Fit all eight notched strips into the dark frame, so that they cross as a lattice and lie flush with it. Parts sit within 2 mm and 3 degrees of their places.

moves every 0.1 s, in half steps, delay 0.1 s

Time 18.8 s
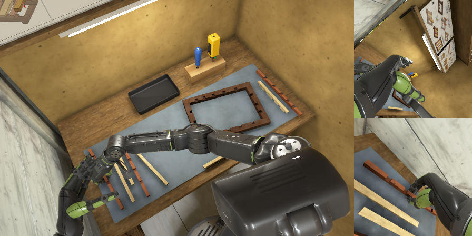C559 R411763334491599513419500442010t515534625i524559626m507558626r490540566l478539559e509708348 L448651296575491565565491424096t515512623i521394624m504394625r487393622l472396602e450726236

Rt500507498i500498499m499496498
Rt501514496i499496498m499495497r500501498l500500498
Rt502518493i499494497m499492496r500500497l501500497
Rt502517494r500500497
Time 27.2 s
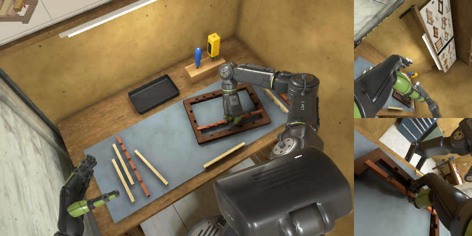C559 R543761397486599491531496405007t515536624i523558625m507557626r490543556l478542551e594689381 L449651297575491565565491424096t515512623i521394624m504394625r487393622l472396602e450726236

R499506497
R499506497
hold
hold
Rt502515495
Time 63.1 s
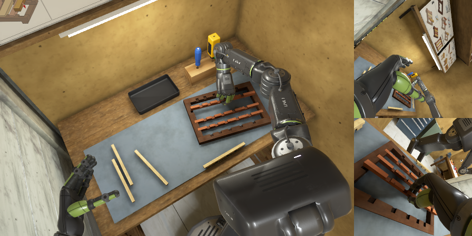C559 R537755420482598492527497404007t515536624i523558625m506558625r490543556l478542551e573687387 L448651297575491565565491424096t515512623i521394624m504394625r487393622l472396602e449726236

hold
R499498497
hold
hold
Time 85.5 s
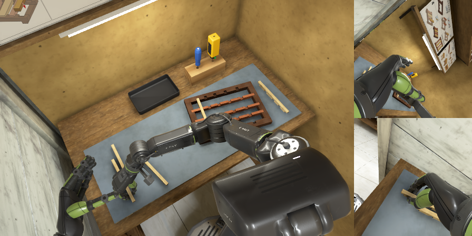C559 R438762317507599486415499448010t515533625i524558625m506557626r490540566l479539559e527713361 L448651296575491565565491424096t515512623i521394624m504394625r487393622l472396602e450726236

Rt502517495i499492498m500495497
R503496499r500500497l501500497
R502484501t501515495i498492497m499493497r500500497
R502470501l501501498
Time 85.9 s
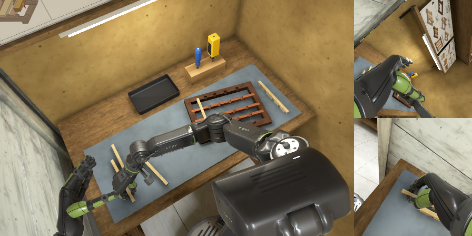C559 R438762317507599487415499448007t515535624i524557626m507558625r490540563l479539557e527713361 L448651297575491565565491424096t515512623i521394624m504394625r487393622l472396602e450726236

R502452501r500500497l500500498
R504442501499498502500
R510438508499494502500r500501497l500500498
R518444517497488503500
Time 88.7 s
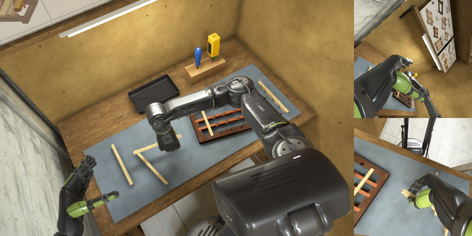C559 R484745370494584554533553422007t515535624i523557625m506558625r490543556l478542551e546691384 L448651297575491565565491424096t515512623i521394624m504394625r487393622l472396602e450726236

R543500542509466503500
R544498544505466504500
R543498546500466500500
R542498546495466496500
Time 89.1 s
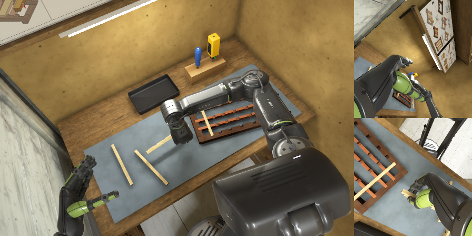C559 R491745379479581555548558434007t515535624i523557625m506558625r490543556l478542551e556688386 L448651297575491565565491424096t515512623i521394624m504394625r487393622l472396602e450726236

R540496545492466491500
R538496543489468488500
R537496542486468485500
R533496541487470483500
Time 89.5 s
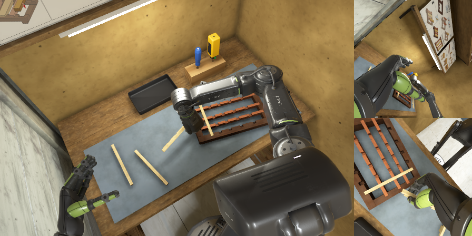C559 R500746388472586543568549445007t515535624i523557625m506558625r490543556l478542551e566685388 L448651297575491566565491424096t515512623i521394624m504394625r487393622l472396602e450726236

R531496538487472481500
R530496537488472479500
R528496537491472478500
R528496535491472478500
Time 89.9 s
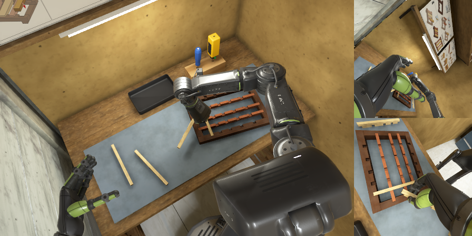C559 R508746398479594527587531460007t515535624i523557625m506558625r490543556l478542551e567682388 L448651297575491566565491424096t515512623i521394624m504394625r487393622l472396602e450726236

R528496535491472478500e489488502
R528496535492472478500e484476505
R530496537494470479500e484470505
R531496540496468480500e491476503
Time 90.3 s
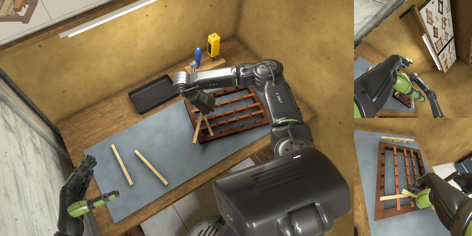C559 R514746405489598519596515476007t515535624i523557625m506558625r490543556l478542551e565680389 L448651297575491566565491424096t515512623i521394624m504394625r487393622l472396602e449726236

R535498541499468483500
R537498540501468485500
R538500543500466487500
R538504543501464490500t502514495i499491497m500493496
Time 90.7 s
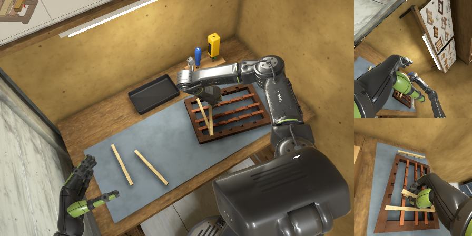C559 R523746416498599516600501505007t515535624i523557625m506558625r490543556l478542551e567676390 L448651297575491565565491424096t515512623i521394624m504394625r487393622l472396602e449726236

R535512539502468494500
R531522534501472496500
R522528522501480498500
R515528513500488500500
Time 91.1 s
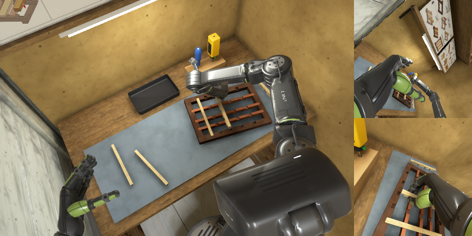C559 R529750424499599516597498524007t515535624i524557625m506558625r490543556l478542551e572675389 L449651297575491565565491424096t515512623i521394624m504394625r487393622l472396602e449726236

R506520506502494501500
R503514499
hold
R501500498500500500500
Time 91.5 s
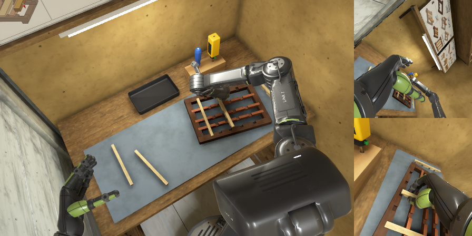C559 R530755425498599516596498528007t515535624i524557625m506558625r490543556l478542551e573677389 L448651297575491565565491424096t515512623i521394624m504394625r487393622l472396602e449726236

hold
hold
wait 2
R499496496
R497496495
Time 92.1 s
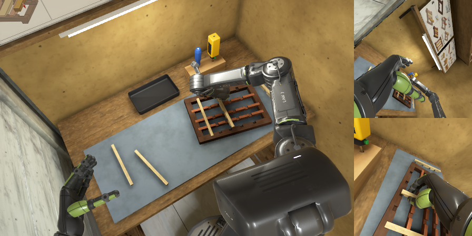C559 R530755425498599516596498528007t515535624i524557625m506558625r490543556l478542551e573677389 L448651297575491565565491424096t515512623i521394624m504394625r487393622l472396602e449726236

R497496495
hold
Rt503514495
R501496498
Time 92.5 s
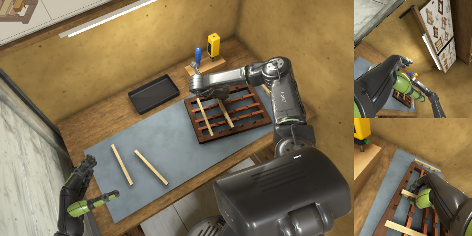C559 R530755425498599516596498528007t515535624i524557625m506558625r490543556l478542551e573677389 L448651297575491565565491424096t515512623i521394624m504394625r487393622l472396602e449726236

hold
R499500497502504501500
R499502496504508501500
R499502496504506501500
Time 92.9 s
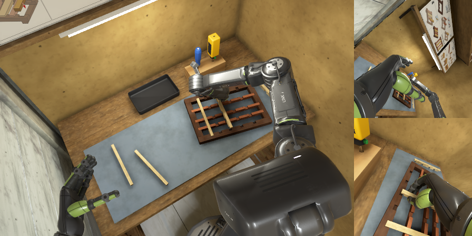C559 R530755425498599517596498526007t516535624i524557625m506557625r490543556l478542551e572677389 L449651297575491565565491424096t515512623i521394624m504394625r487393622l472396602e449726236

hold
R501502498
R501506498
R501504498
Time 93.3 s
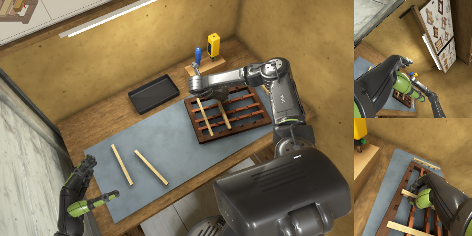C559 R530756425498598518597498524007t516535624i524557625m506557625r490543556l478542551e572678389 L449651297575491565565491424096t515512623i521394624m504394625r487393622l472396602e449726236

R503500497
R505500497498500499500
hold
R501502498
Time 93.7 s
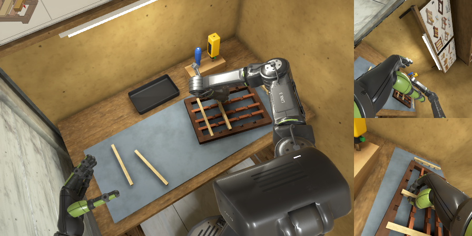C559 R530757425498598517597498524007t516535624i524557625m506557625r490543556l478542551e572678389 L448651297575491565565491424096t515512623i521394624m504394625r487393622l472396602e449726236

R499502497
R499500497
hold
hold
R501496498500498500500
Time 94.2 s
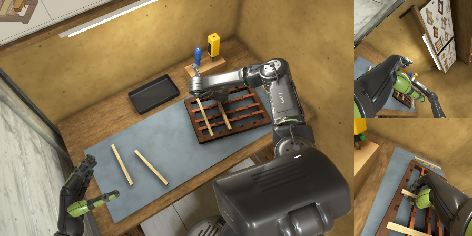C559 R530758425498598517597498524007t515535624i524557625m506557625r490543556l478542551e571679389 L448651297575491565565491424096t515512623i521394624m504394625r487393622l472396602e449726236

R501498498500496500500
R501500496
R502502494500498500500
R501502496
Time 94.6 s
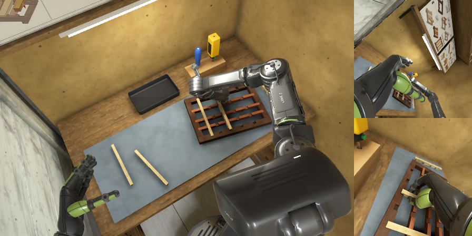C559 R530758425498599517596498526007t516535624i524557625m506557625r490543556l478542551e572679389 L448651297575491565565491424096t515512623i521394624m504394625r487393622l472396602e449726236

R499502497
R499502497
R500500500
R500500500m499494498
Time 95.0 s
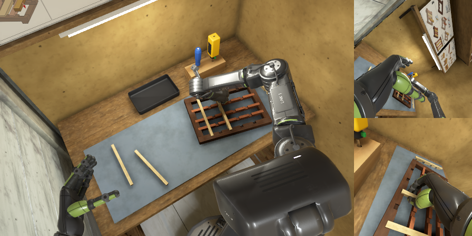C559 R530759425497599517596498527007t516535624i524557625m506557624r490543556l478542551e571679389 L448651297575491565565491424096t515512623i521394624m504394625r487393622l472396602e449726236

R500500500
R501500498
R501500496
R501502496
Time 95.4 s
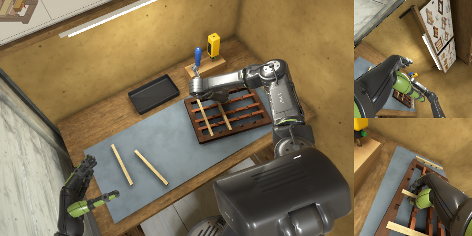C559 R530760425497599517596498527007t515535624i524557625m506557625r490543556l478542551e571680389 L448651297575491565565491424096t515512623i521394624m504394625r487393622l472396602e449726236

R501504498
R501504498
R501504496
hold
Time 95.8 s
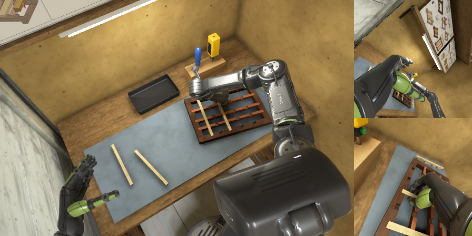C559 R530761425497599517596498527007t515535624i524557625m506557625r490543556l478542551e571680389 L448651297575491565565491424096t515512623i521394624m504394625r487393622l472396602e449726236

hold
R501502498
hold
Rt502514496i498491496
hold
Rt501511497i498493497m500496498
Rt501504499i499498500m500499500
R501500496t500499500i500501500m500501500
R501498496t500497500i501503500m500503500
R501498498
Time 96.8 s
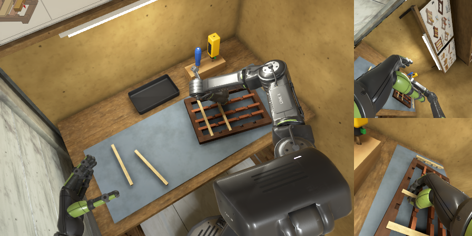C559 R530761425497598517596498527009t516534624i524558625m506558625r490543556l478542551e571680389 L448651297575491565565491424096t515512623i521394624m504394625r487393622l472396602e449726236

Ri500502500
Ri500503500m500502500r500499501l500499501
Rr500499502l501497503
Rr500498506l500499504
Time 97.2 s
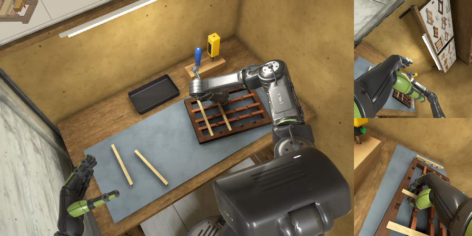C559 R530762425497599517596498527014t515532624i524561625m506561625r490542556l478541551e571680389 L448651297575491565565491424096t515512623i521394624m504394625r487393622l472396602e449726236

Rr500499504l501498504
R501486498r501497504l501499505
R501472498r500499505
R499456496l501500504
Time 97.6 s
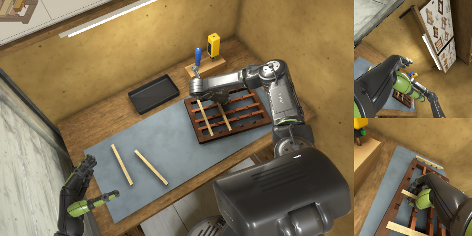C559 R530760425497599517596498527015t515532624i524562625m506562625r490540562l478539557e571680389 L448651297575491566565491424096t515512623i521394624m504394625r487393622l472396602e449726236

R496446492r500501503l500500502
R489442482504498501500
R475448468506494502500t500498500i499502500m500502500
R458464448509490505500e489486502
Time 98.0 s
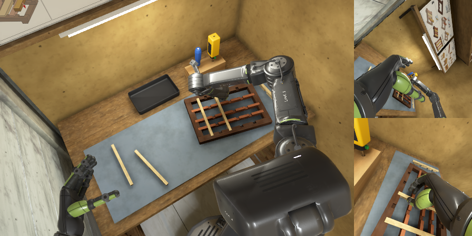C559 R528749422496598519596498528015t515532624i524562625m506562625r490540566l478539559e574676389 L449651297575491565565491424096t515512623i521394624m504394625r487393622l472396602e449726236

R447480432511488506500
R440492423510488508500
R436498419511488510500
R436498419509486510500
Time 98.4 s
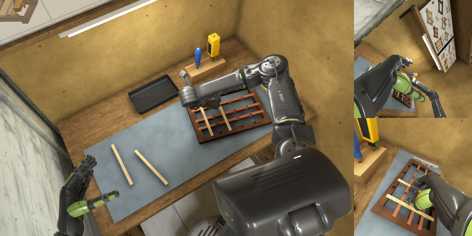C559 R515745408489596526593501536019t515530624i523564625m506564625r490540566l478539559e569675390 L448651297575491565565491424096t515512623i521394624m504394625r487393622l472396602e449726236

R436498419507486511500e440502497
R435500417502486511500e428484495
R435500419497486508500e417470491
R436498421493486502500e415476484
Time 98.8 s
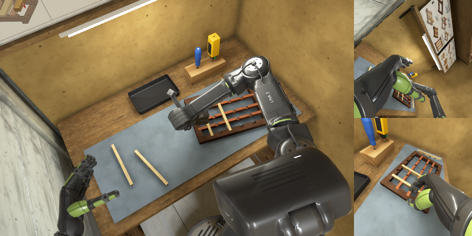C559 R501745390479594528588506546019t515530624i523564625m506564625r490540566l478539559e556675389 L448651297575491565565491424096t515512623i521394624m504394625r487393622l472396602e450725236

R435496423488486498500e420486479
R435496423483484494500e420480475
R435498423480484489500e420486469 Le497502501
R433496425480484485500e413484458
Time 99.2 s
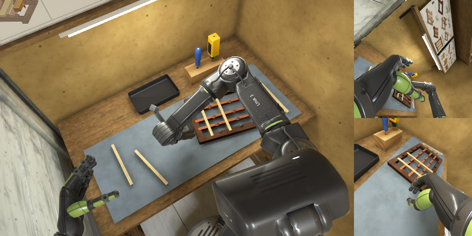C559 R486746373479596517583508556019t515530624i523564625m506564625r490540566l478539559e537670385 L448651297575491565565491424096t515512623i521394624m504394625r487393622l472396602e449726236

R431496424477484482500e410484448
R433502425478484478500e414500442
R432504426480484477500e414502431
R437516430483484475500e417510421
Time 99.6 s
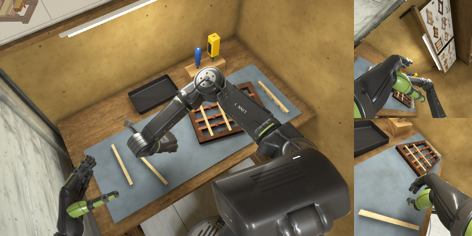C559 R471746355494600499577505564019t515530624i523564625m506564625r490540566l478539559e518668374 L448651297575491565565491424096t515512623i521394624m504394625r487393622l472396602e450726236

R445526439488486479500e429530421
R462534456492492485500
R479536474494496492500
R491528489497498497500
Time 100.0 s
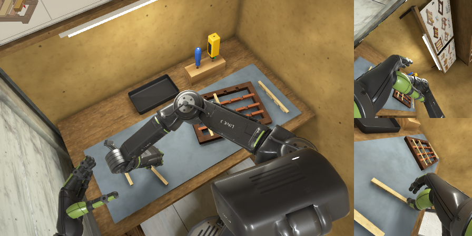C559 R460752343509599491572500570019t515530624i523564625m506564625r490540566l478539559e502673357 L448651296575491565565491424096t515512623i521394624m504394625r487393622l472396602e450726236

R499520497
hold
hold
R502498501
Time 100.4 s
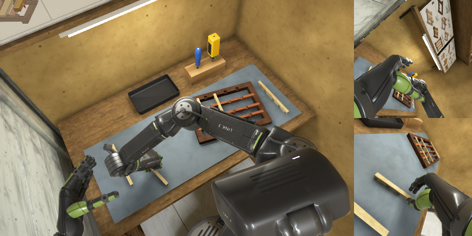C559 R459756342510599490571500570019t515530624i523564625m506564625r490540566l478539559e500677354 L448651297575491565565491424096t515512623i521394624m504394625r487393622l472396602e450726236

hold
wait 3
R506498502
hold
R506498502
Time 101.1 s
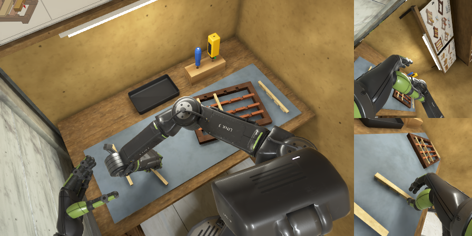C559 R460756343510599490571500570019t515530624i523564625m506564625r490540566l478539559e501677354 L448651296575491565565491424096t515512623i521394624m504394625r487393622l472396602e450726236

R504498501
hold
hold
R502508501
R501516503
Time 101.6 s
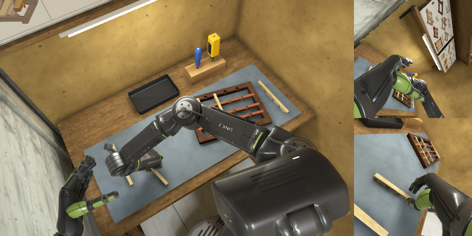C559 R460756343510599490571500570019t515530624i523564625m506564625r490540566l478539559e501677354 L448651296575491565565491424096t515512623i521394624m504394625r487393622l472396602e450726236

R503520503
R504520501
R503516499
R503512499t500505500i500496500m500496500
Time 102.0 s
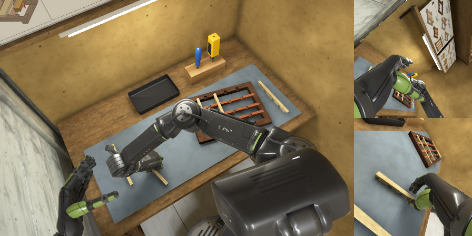C559 R460761343510599490571500570019t515530624i523564625m506564625r490540566l478539559e500681353 L448651296575491565565491424096t515512623i521394624m504394625r487393622l472396602e450726236

R504506501
R504502501i500496500m500495500
Rt500504500i500496500m500495500
Rt500504500i500496500m500495500
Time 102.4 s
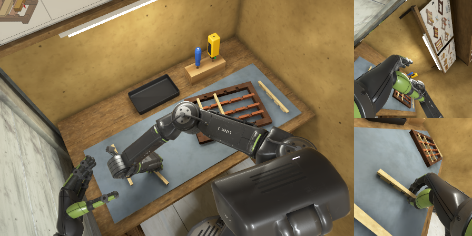C559 R460762343510599490571500570011t515534624i523560625m506559625r490540566l478539559e500681353 L448651296575491565565491424096t515512623i521394624m504394625r487393622l472396602e450726236

R502498501t500499500i500496500m500501500
Rt500504499i500499500m500498499
Rt501510496i499497498m500495497r500500498l501501498
Rt501517494i499495497m500492496r500500497
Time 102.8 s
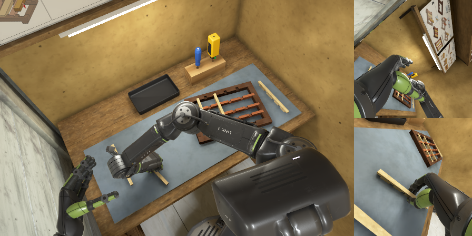C559 R460762343510599490571500570010t515533625i524558626m506559625r490540566l478539559e500681353 L448651296575491565565491424096t515512623i521394624m504394625r487393622l472396602e450726236

R502496501i499493497l501501497
R504486501r500500497
R506470502m499493497r500500497l500500498
R506454502l500500498
